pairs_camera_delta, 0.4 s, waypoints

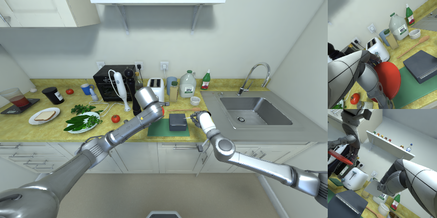R 167 47 639, -25 -9 96, -17 -98 -14, 0, tips 18 45 134, 18 55 135, 7 48 68, -11 46 60. L -50 13 673, 3 68 73, 0 73 -68, 104, tips 8 17 129, 25 -118 132, 6 -119 132, -11 -116 130. Base. Head 0 41. Camera 656, 0 -75 -66

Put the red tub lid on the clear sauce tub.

R: position x=+0 y=+0 z=+0 thumb thumb_x=+0 thumb_y=+23 thumb_z=-10 index index_x=+5 index_y=-28 index_z=-15 middle middle_x=+0 middle_y=+0 middle_z=+1 ring ring_x=+0 ring_y=-1 ring_z=+1 | L: position x=-2 y=-8 z=-14 rotation rx=+0.4 ry=+0.0 rz=+0.0 thumb thumb_x=-2 thumb_y=-1 thumb_z=+0 index index_x=-1 index_y=+0 index_z=+1 middle middle_x=+0 middle_y=+0 middle_z=+0 ring ring_x=+0 ring_y=+1 ring_z=+0 | base forward=+0 left=+0 turn_left=+0.0
